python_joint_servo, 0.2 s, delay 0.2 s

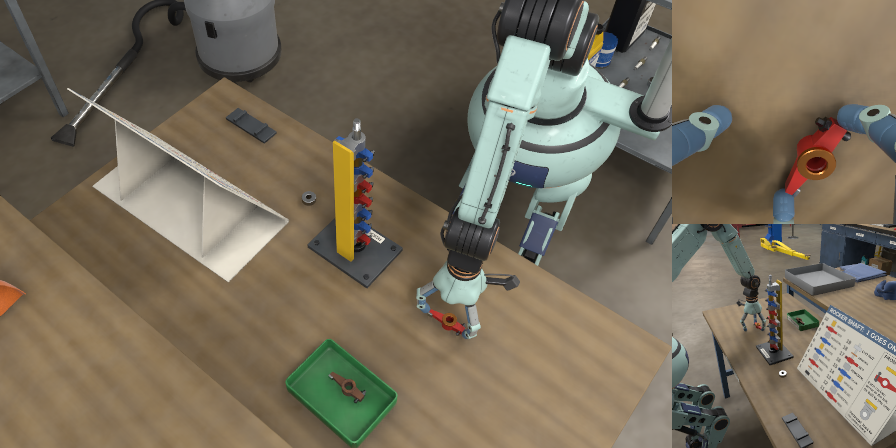R joints -6 34 112 -3 23 13, 424 44 17, 0 0 -100, 100 -8 0, 87, tips 0 -51 147, 45 26 147, -45 26 147. Torso joints 205. Base. Camera 1076 217 1171, -49 -33 -80, -53 85 -2
arm.servo_j([-0.096, 0.594, 1.956, -0.053, 0.408, 0.227])
arm.gripper.move(0.087)
arm.move_thumb(0.000, -0.051, 0.147)
arm.move_index(0.045, 0.026, 0.147)
arm.move_middle(-0.045, 0.026, 0.147)
torso.move(0.205)
base.move(0.000, 0.000, 0.000)

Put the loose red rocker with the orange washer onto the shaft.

arm.gripper.move(0.072)
arm.move_thumb(0.000, -0.043, 0.146)
arm.move_index(0.036, 0.021, 0.146)
arm.move_middle(-0.035, 0.021, 0.146)
